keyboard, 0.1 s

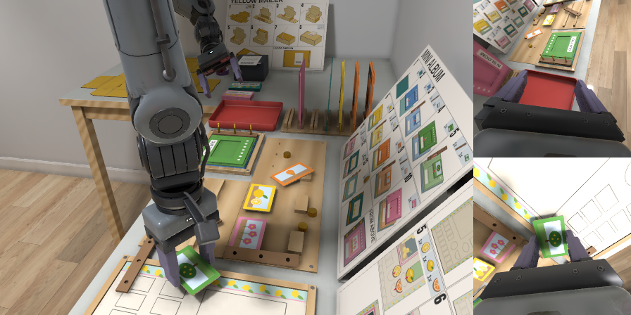R -95 423 389, 0 100 -1, -75 -1 -66, 53. L -59 357 1003, 23 55 -80, -91 40 2, 94. Base. Camera 463, -3 52 86, 100 5 0

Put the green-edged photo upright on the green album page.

R> d2 r2 w21 q7 x3
